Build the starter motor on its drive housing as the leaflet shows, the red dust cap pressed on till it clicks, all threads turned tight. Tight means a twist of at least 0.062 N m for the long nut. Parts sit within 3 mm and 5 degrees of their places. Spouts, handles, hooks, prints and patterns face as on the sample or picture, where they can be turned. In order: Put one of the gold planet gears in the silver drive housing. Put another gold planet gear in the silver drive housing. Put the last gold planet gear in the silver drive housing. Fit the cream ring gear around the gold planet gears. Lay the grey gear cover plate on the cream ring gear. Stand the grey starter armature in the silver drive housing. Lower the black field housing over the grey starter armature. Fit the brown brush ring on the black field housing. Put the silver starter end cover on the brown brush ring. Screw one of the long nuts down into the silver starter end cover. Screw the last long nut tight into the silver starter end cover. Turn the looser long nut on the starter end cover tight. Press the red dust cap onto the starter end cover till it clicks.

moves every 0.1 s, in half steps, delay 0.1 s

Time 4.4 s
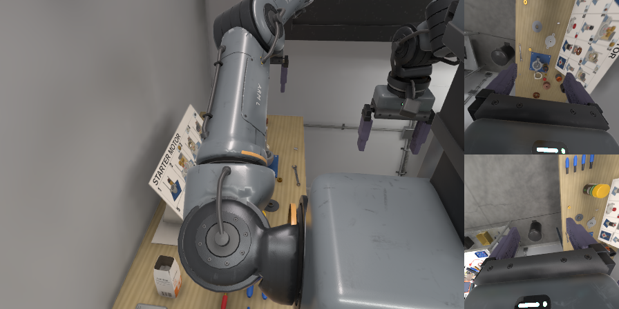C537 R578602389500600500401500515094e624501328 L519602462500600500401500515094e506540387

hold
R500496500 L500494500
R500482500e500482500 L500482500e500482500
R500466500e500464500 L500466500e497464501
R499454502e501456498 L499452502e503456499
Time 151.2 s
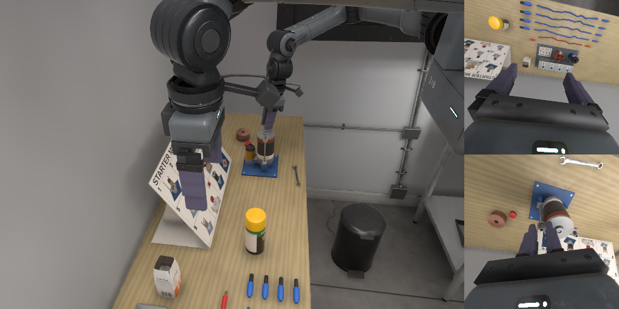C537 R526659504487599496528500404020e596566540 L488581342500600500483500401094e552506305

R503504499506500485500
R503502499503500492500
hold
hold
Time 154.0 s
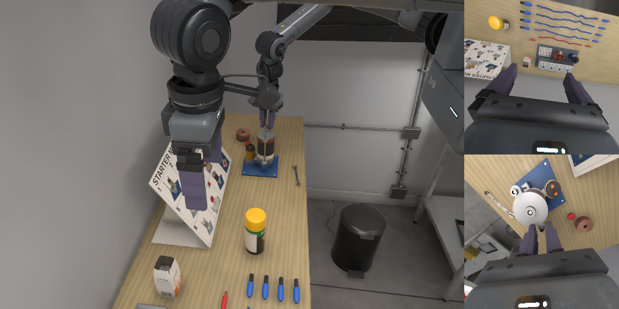C537 R527659504500600500410499544020e583553533 L488581342500600500483500401094e552506304

hold
hold
R500500500500500500480
hold
hold
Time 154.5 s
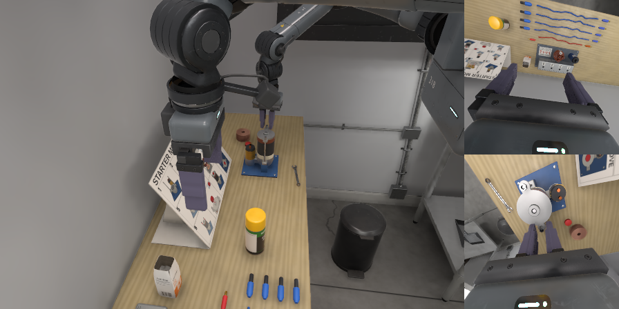C537 R527659504500600500405500531020e583552533 L488581342500600500483500401094e552506304

hold
hold
hold
R500500500500504500500
R500500500500522500500
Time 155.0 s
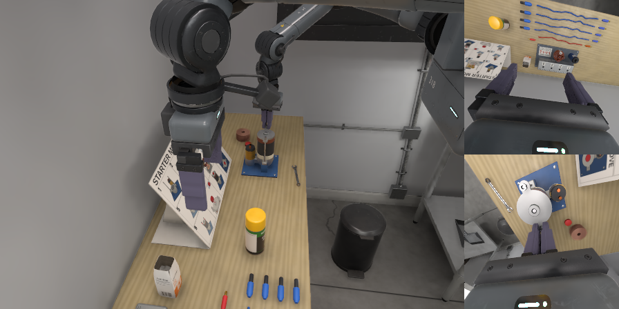C537 R527659504500600500405500531007e583552533 L488581342500600500483500401094e552506304

R500500500500546500500
R500500500500574500500
R500500500500594500500
R500500500500602500500e505512503
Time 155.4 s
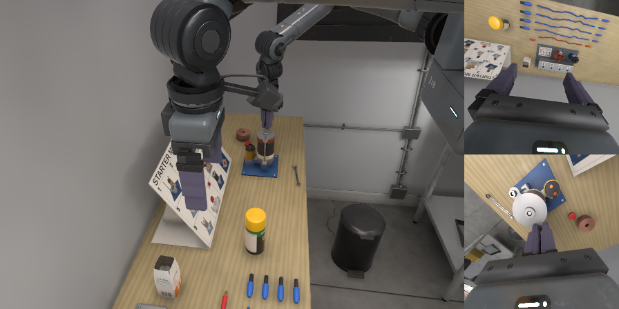C537 R527659504500600500421500561007e583554534 L488581342500600500483500401094e552506304

R500500500500604500500
R500500500500606500500
R500500500500606500500e503508502
R500500500500606500500
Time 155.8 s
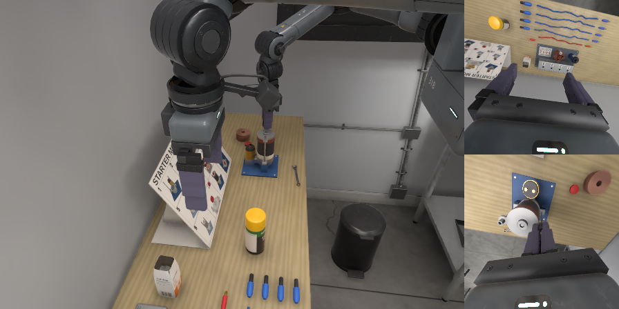C537 R527659504500600500486500599007e585557535 L488581342500600500483500401094e552506305

R500500500500606500500
R500500500500606500500
R500500500500606500500
R500500500500606500500e502508501
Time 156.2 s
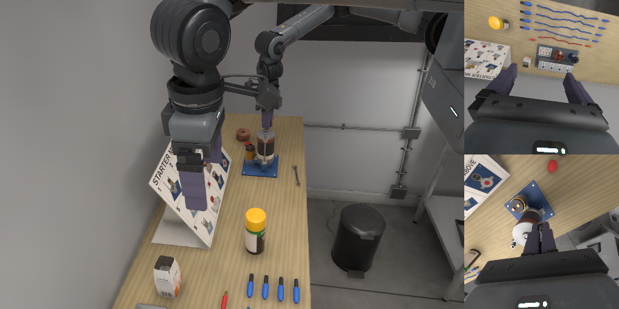C537 R527659504499600500561500579008e586560535 L488581342500600500483500401094e552506304

R500500500500604500500
R500500500498606499500
R500502500498608499500
R502502501500606500500
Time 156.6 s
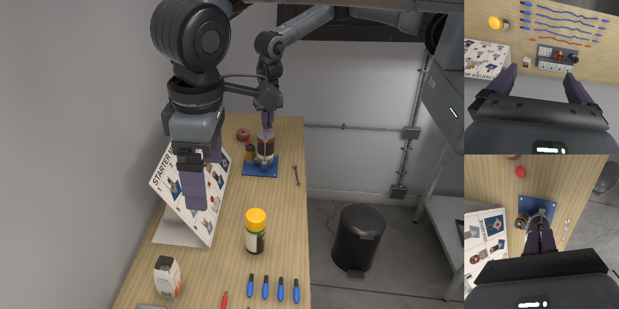C537 R527659504500600500599500512008e586562536 L488581342500600500483500401094e552506305

R500502500500602500500e500504500
R500500500500582500500
R500500500500560500500
R500500500500534500500
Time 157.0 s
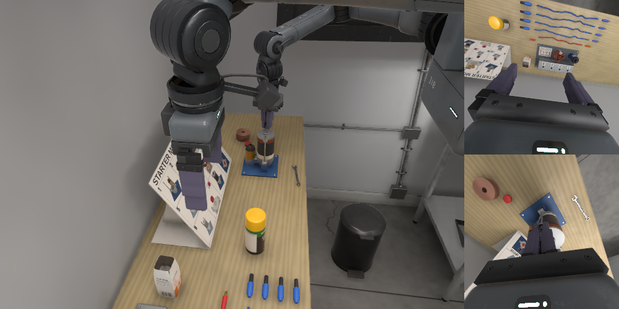C537 R527659504500600500582500443007e587564536 L488581342500600500483500401094e552506305

hold
hold
R500500500500502500511
hold
hold
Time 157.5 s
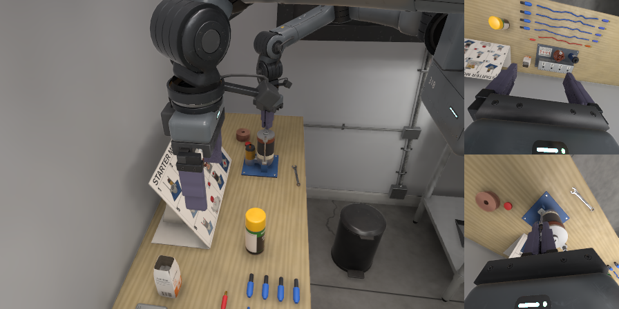C537 R527659504500600500573500432008e587565536 L488581342500600500483500401094e552506305

hold
hold
hold
R500492500
R501480498500498500500
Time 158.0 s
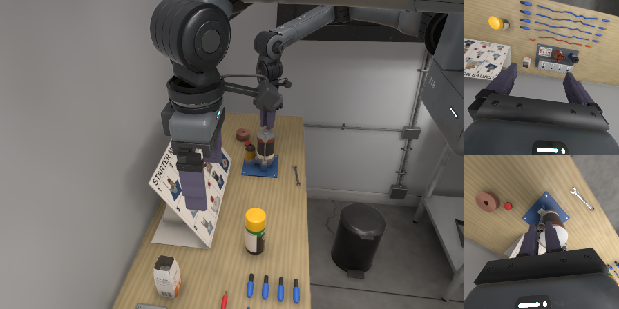C537 R527659504500600500573500431019e587565536 L488581342500600500483500401094e552506305

R497468493500496500500e496478499
R497462486500492500500e489468498
R495470468500482500500e481468489 Le500500500
R495484451501474498500e469472481 Le499500502
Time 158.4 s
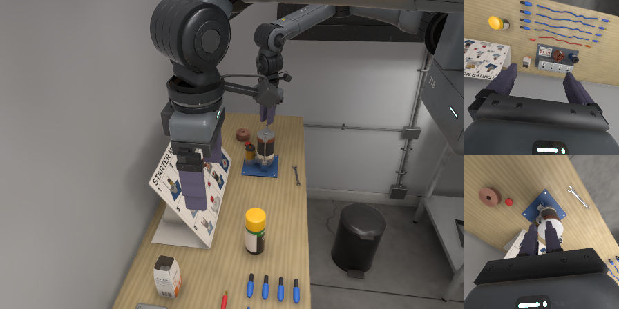C537 R526652500500600500578500437019e585558535 L488581342500600500483500401094e552506304

R493492442501470498500e464480478
R492496441500468500500
R493508449500472500500
R495518461500478500500
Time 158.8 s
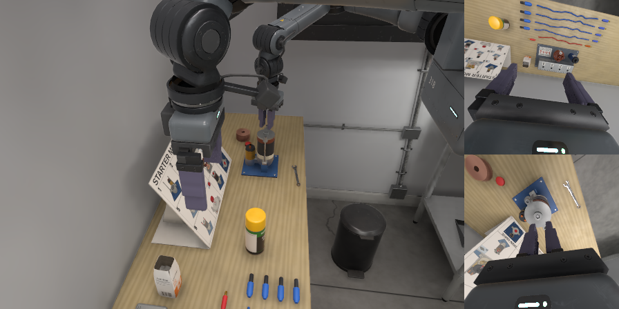C537 R524651489500600501589500454019e579556531 L488581342500600500483500401094e552506305

R496528478500488500500
R498534492
R499530497
R500522500
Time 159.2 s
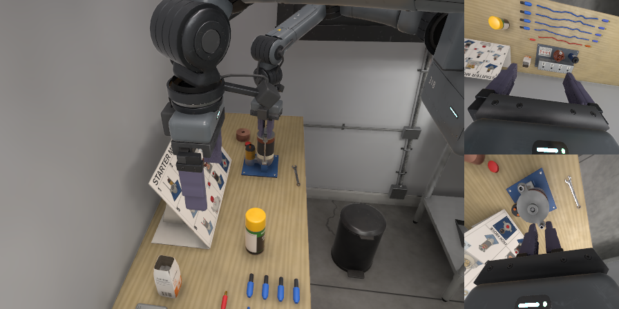C537 R524658485500600501592500461019e575560528 L488581342500600500483500401094e552506305

R501512503
hold
R500500500
hold
R500500500498496499500
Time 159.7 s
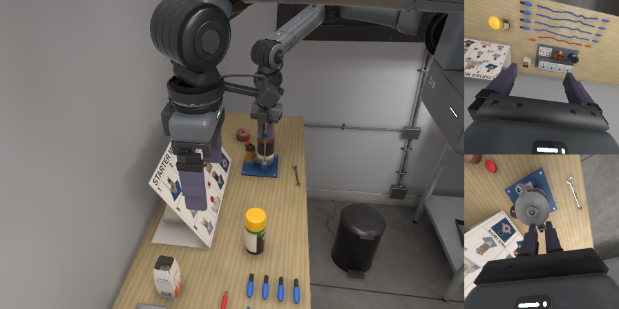C537 R524659485500600501592500461019e575560528 L488581342500600500483500401094e552506304

R500500500498478499500
R498500499500456500500
R498500499500430500500e493486495
R500500500500410500500
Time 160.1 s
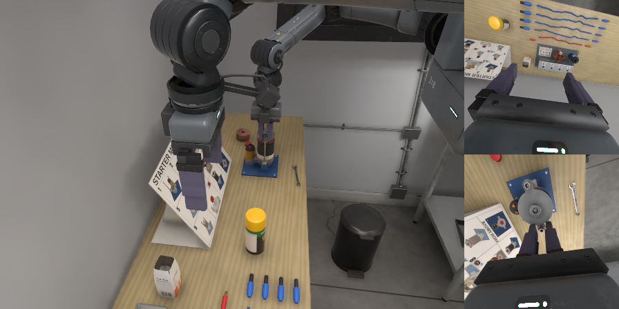C537 R524660485500600500600500493019e574559527 L488581342500600500483500401094e552506304

R500498500500400500500
R501500498500398500500e495480497
R500500500500400500500
R500500500500400500500
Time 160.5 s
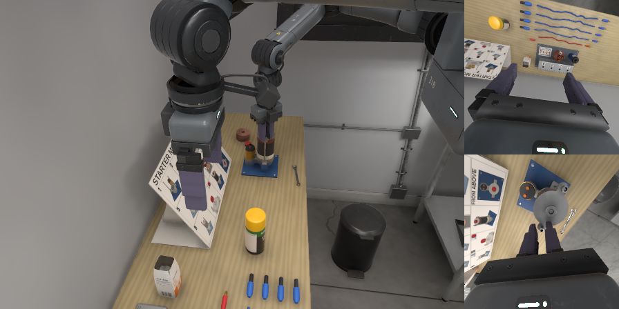C537 R524660485500600500583500556019e573556526 L488581342500600500483500401094e552506305

R500500500500400500500
R500500500500400500500e495478494
R500500500500400500500
R500500500498400499500
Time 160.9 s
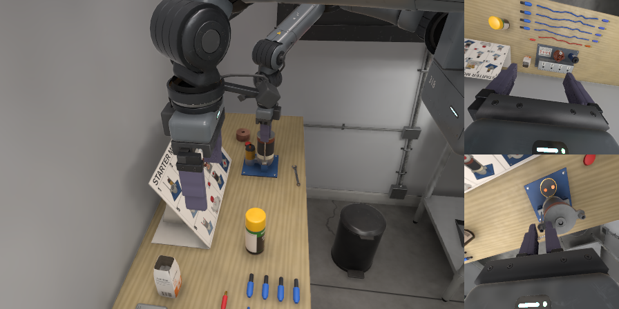C537 R524660485500600501521499598019e572552525 L488581342500600500483500401094e552506304

R500500500498400499500
R500498500500398500500e502498501
R500500500500398500500
R502502501500400500500e500504500
